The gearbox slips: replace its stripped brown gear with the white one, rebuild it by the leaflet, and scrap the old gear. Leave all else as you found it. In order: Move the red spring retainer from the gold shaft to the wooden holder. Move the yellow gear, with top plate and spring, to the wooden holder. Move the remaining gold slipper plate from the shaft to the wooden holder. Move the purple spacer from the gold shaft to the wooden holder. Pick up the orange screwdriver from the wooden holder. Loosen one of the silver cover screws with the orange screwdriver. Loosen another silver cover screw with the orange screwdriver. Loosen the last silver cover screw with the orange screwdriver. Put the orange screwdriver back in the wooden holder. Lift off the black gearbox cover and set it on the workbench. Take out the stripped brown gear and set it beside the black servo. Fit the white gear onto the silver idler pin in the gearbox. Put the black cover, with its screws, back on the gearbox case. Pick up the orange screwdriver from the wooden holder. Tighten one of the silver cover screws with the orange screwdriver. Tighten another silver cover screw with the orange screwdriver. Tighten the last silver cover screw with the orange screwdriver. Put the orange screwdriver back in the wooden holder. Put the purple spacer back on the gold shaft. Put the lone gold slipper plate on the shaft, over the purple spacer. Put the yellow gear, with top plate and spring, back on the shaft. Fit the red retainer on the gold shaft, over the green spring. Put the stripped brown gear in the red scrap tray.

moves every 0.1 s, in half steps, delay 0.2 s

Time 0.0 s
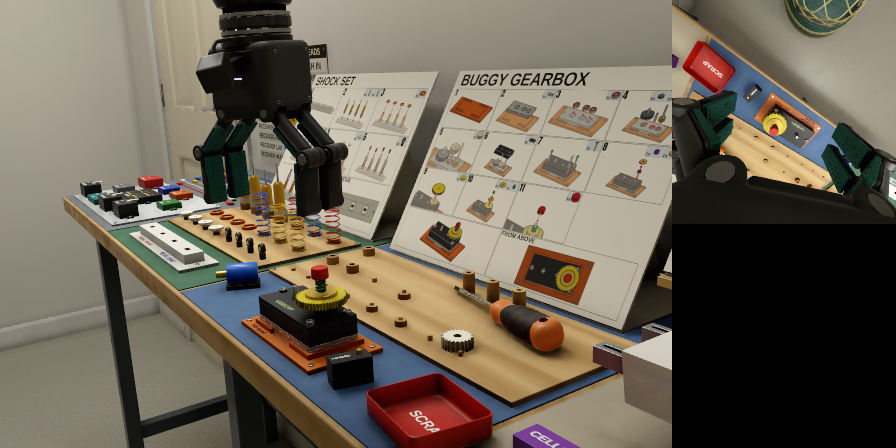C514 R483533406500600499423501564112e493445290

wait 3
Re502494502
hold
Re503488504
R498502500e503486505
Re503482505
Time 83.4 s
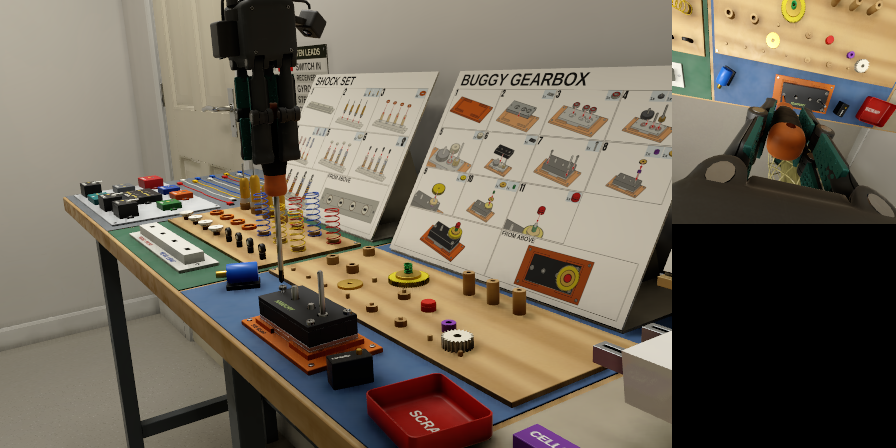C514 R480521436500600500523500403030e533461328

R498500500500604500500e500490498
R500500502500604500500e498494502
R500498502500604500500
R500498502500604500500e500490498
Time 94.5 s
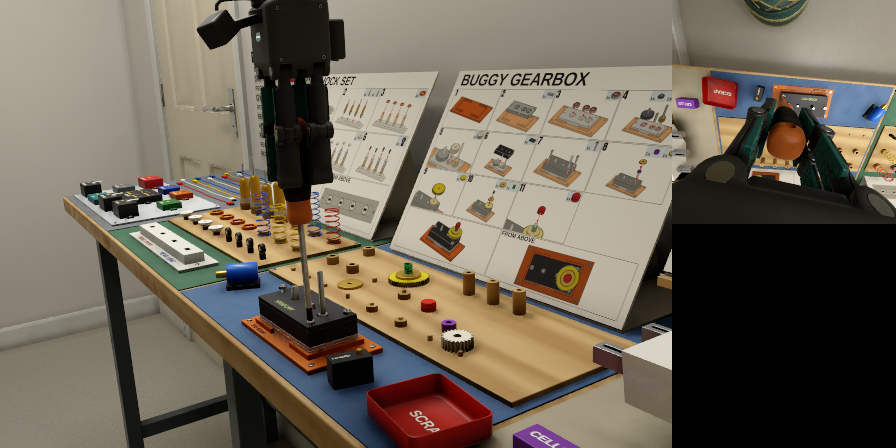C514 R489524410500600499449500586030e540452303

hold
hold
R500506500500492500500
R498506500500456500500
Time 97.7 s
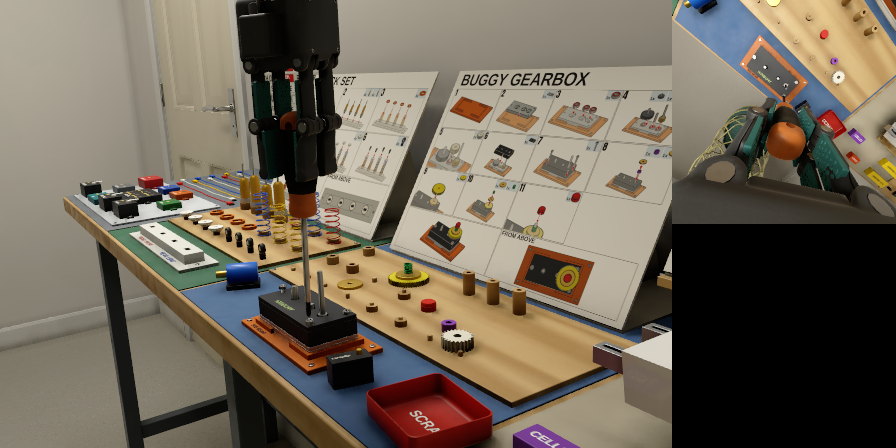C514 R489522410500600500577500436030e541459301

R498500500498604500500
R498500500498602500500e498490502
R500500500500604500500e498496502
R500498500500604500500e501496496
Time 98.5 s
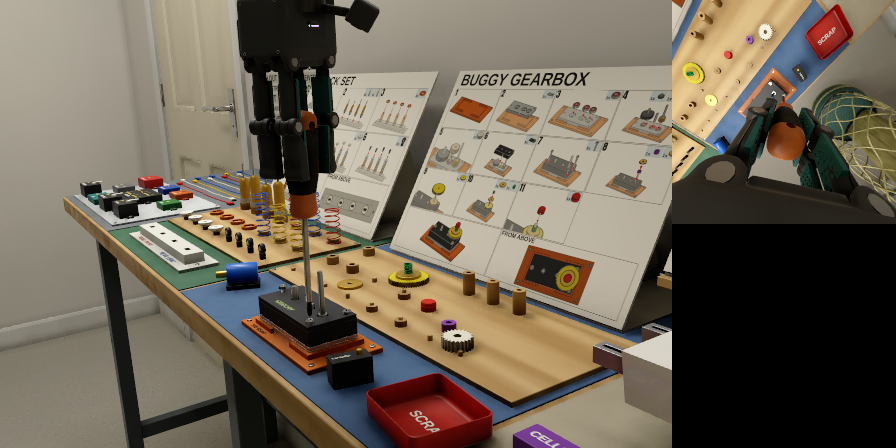C514 R489522410500600500429500429030e540454301

R498500500500604500500e498492502
R500500500500602500500e497492505
R500498502498604500500
R500498500500604500500e498490500
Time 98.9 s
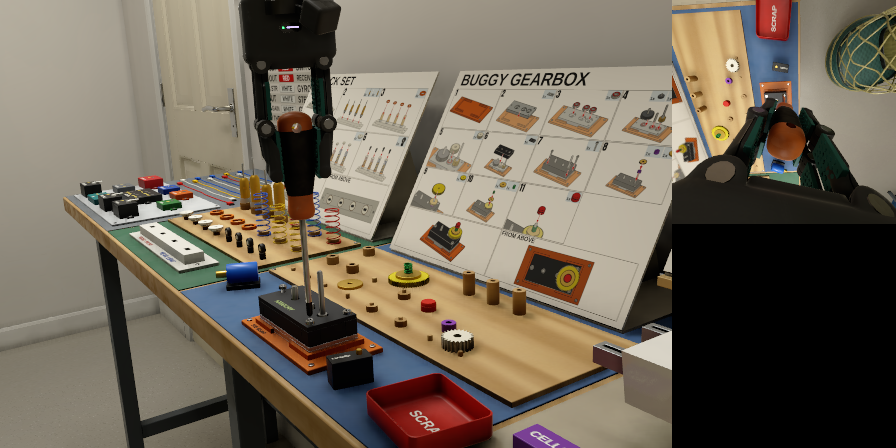C514 R489522410500600500401500490030e540453302

R498498500500602500500
R498500500500604502500e500494498
R500498502500604500500e498494502
R500500500500604500500
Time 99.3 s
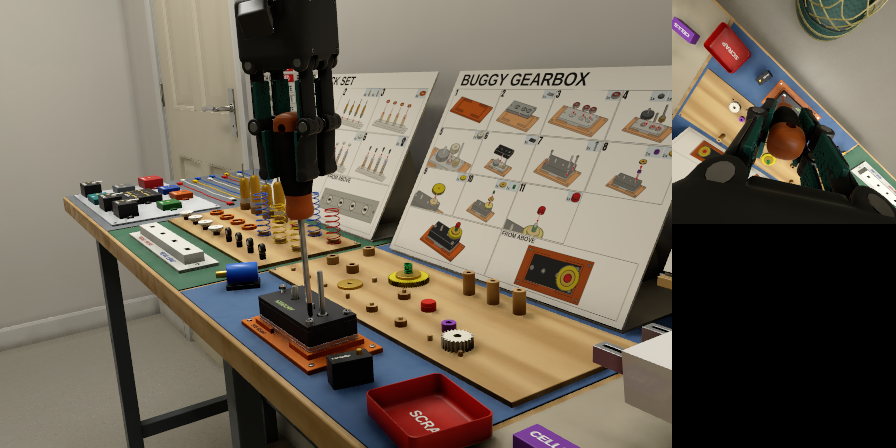C514 R489522410500600500422500562030e539450302

R500500500500594500500e498490500
R498498500500576500500
R500504500500548500500
R500512500500520500500e500508502
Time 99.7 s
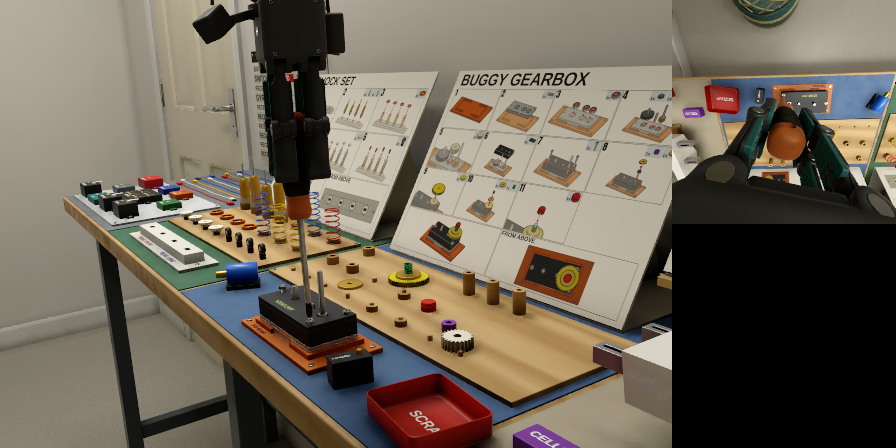C514 R489522410500600500485500599030e539448302

R498514500
hold
hold
R500504500500456500500
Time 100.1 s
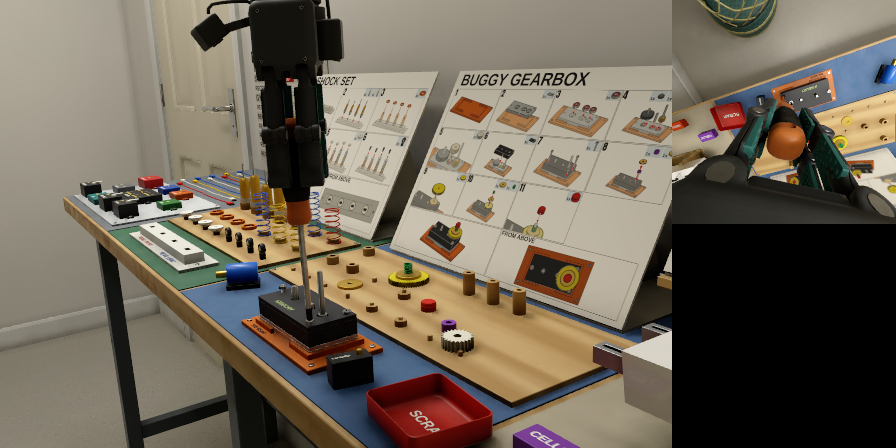C514 R489524410500600500507500600030e539449302

R500504500500414500500e502512500
R500504500500396500500
R500504500500394500500e504514497
R498504500500394500500
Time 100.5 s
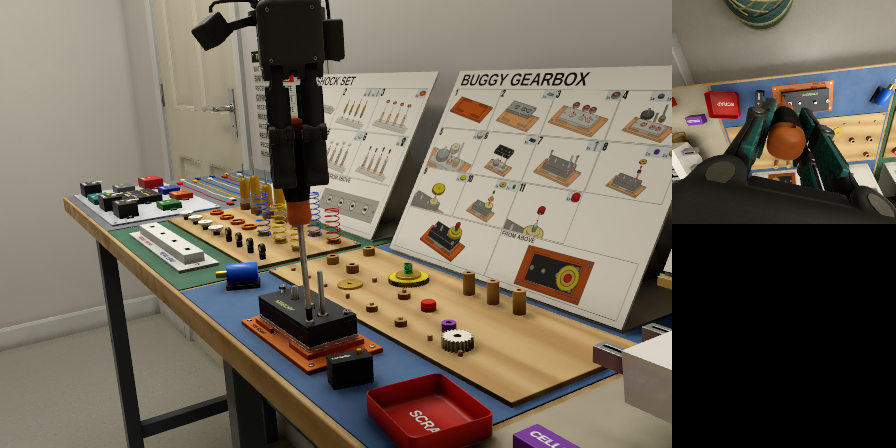C514 R489524410500600500468500595030e539450302

R498504500500394500500e501514504
R498504500500394500500
R498504500500396500500e502512500
R498504500500394500500e502518502
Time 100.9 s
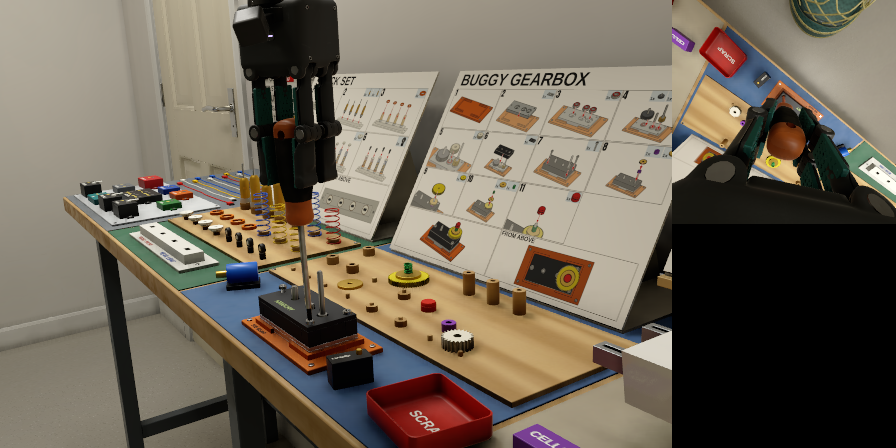C514 R489524410500600500415500553030e540452302

R498504500502394500500
R500504500502394502500e502512498
R498504500500394500500e502514500
R498504500500392500500
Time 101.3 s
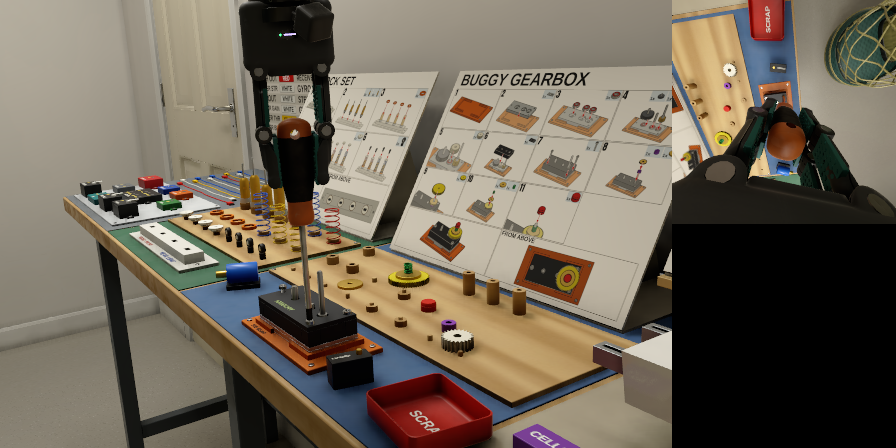C514 R489524410500600500405500469030e540454302

R500504500500392502500e503514495
R500504498502394502500
R500504498502394502500e503512493
R500504500500392500500
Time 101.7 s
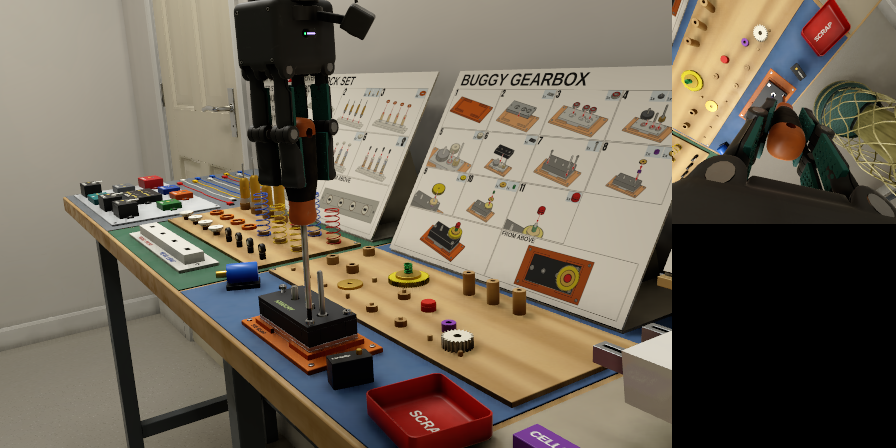C514 R489524410500600499447499415030e540455302

R498504500500394500500e500512502
R498504500500396500500
R500504498502394502500e503514493
R500504498500394502500
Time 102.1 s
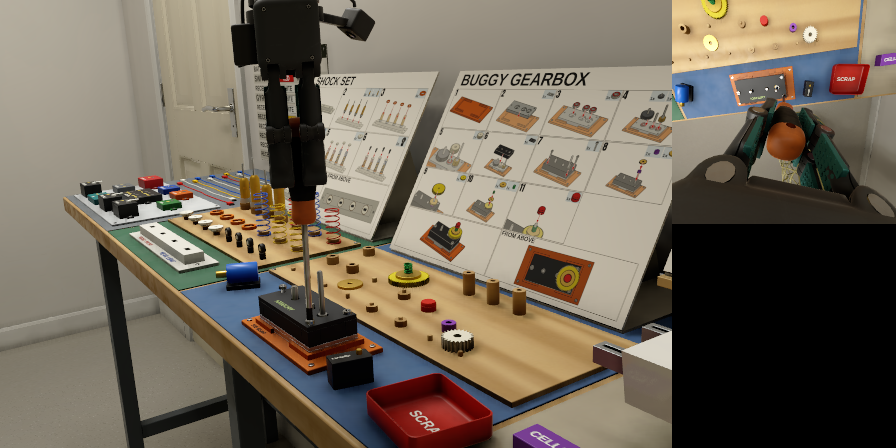C514 R489524410501600499521499402030e540457302

R500504500500394502500e502512498
R500504500500396502500e502514498
R500504500500412502500
R500504500500432502500e502510498
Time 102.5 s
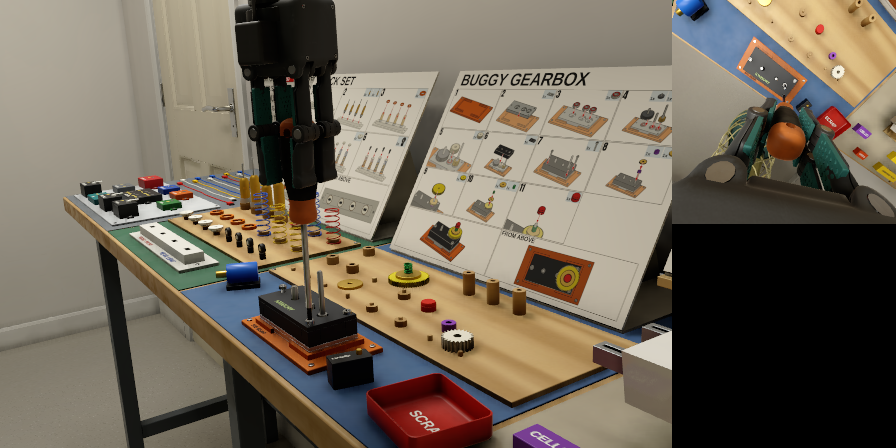C514 R489524410501600500583499445030e541458302

R498496500500460502500
R498486500500492502500
R498486500500540500500
R498492498500582500500e500494498
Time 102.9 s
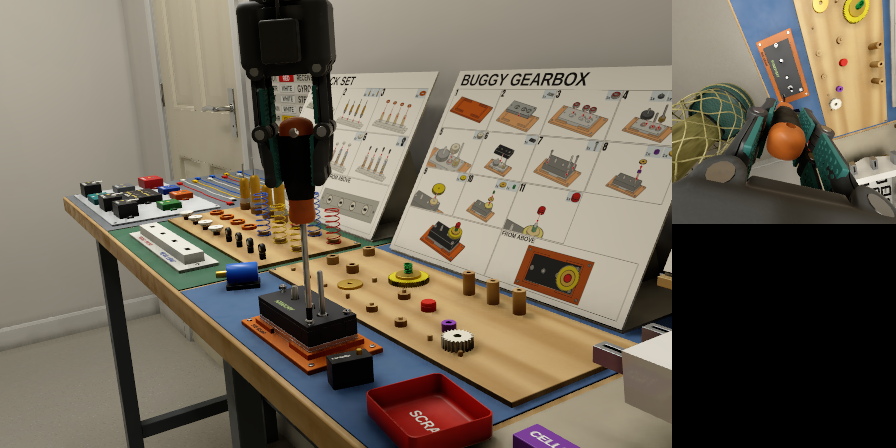C514 R489523410500600500600500492030e541459301

R498498500500600500500e498498502
R498500500500602500500
R498498502500604500500e498490502
R498500500500604500500e500498500
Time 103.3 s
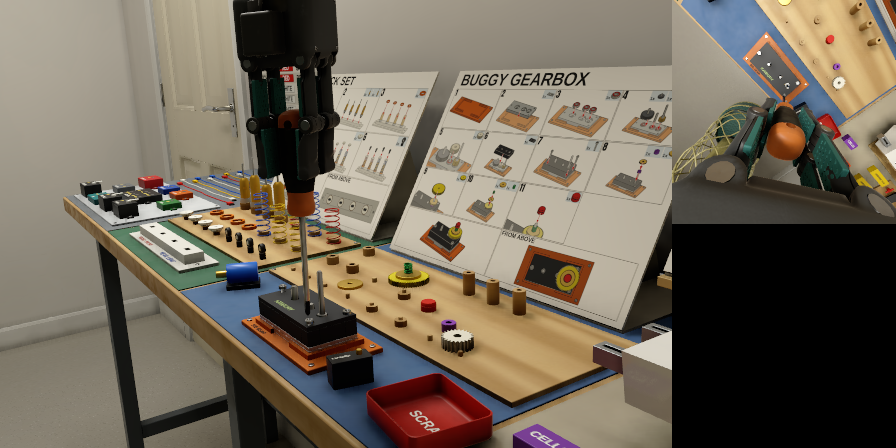C514 R489522410500600500578500438030e540457301

R498500500500604500500
R500500500500604500500e498494502
R498498502500604500500
R498500502500604500500e498492502
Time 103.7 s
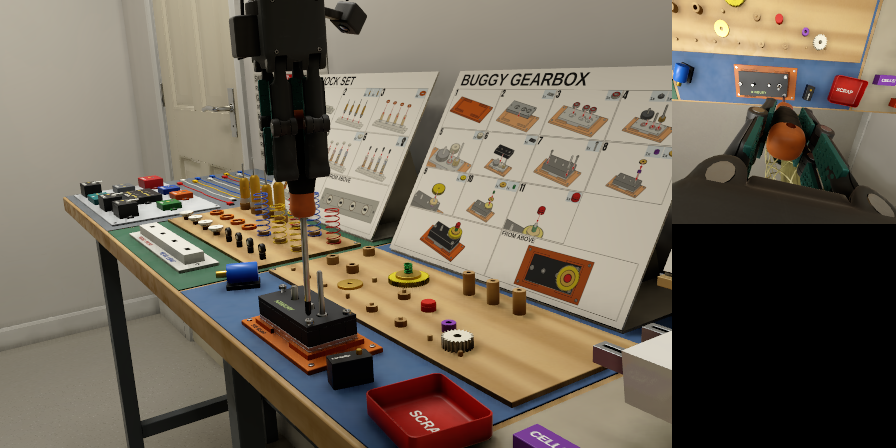C514 R489522410500600500521500402030e540455302

R498498502500604500500e498494502
R500500500498604500500
R500500500500606500500e500490498
R498498500500604500500
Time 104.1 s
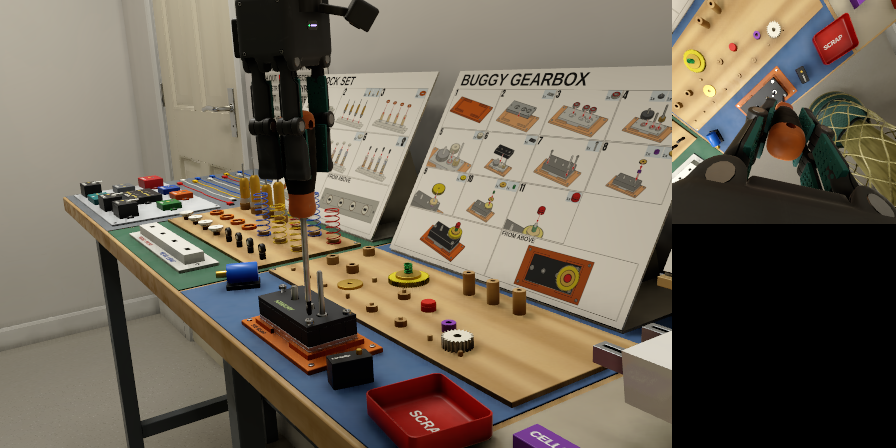C514 R488522410500600500447500415030e540454302

R500498500500604500500e500492498
R500498502500604500500e500492498
R500500500500606500500e500494498
R500500500500604500500
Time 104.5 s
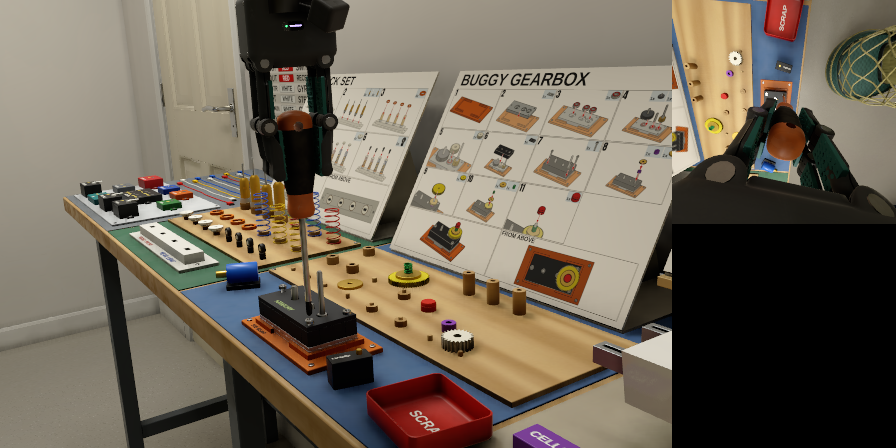C514 R489522410500600500403500477030e540452302

R500500500500604502500e498492500
R500498500500604500500e500494498
R500498500500604500500
R500498500500604500500e498490500
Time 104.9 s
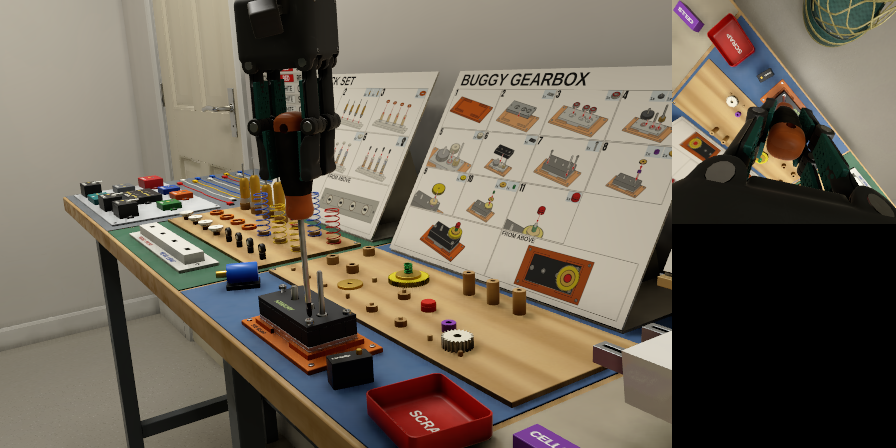C514 R489522410500600500415500553030e539450302

R498498500500600500500
R500500500500586500500e498492500
R500500500500566500500
R500508500500536502500
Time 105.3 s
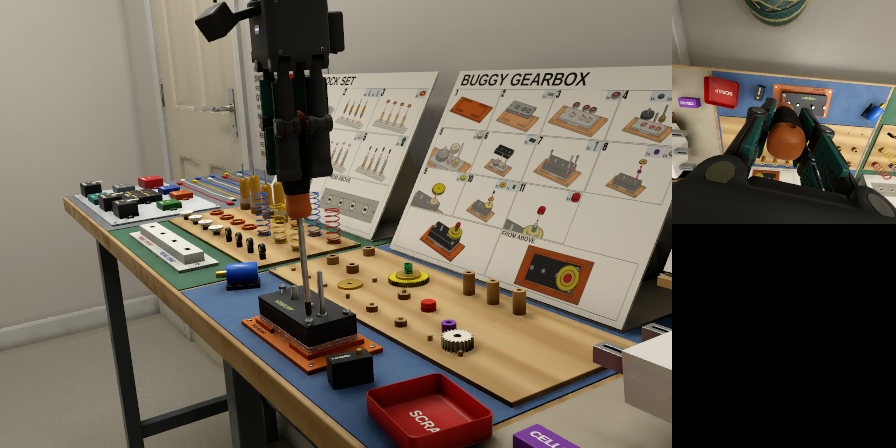C514 R489522410500600500476500597030e539447302

R498512500
R498510500500502500500
R498504500
hold
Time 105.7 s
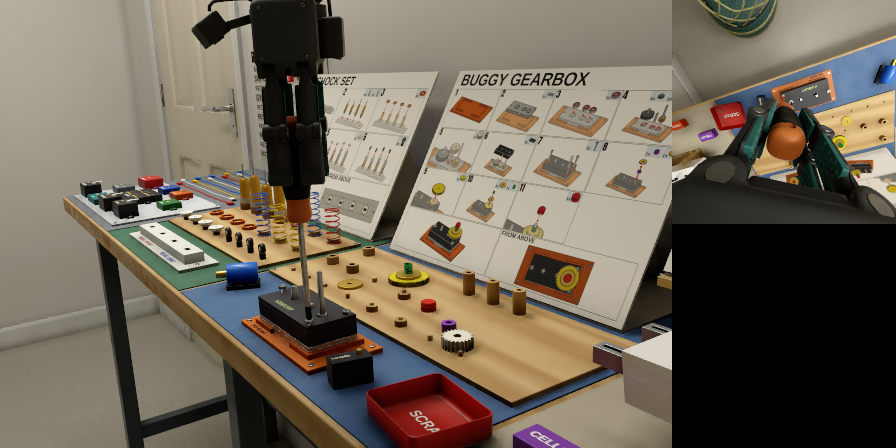C514 R489524410500600500507500600030e539447302

hold
R500504500500456500500e504512497
R498504500500414500500
R498504500500396500500e502516502
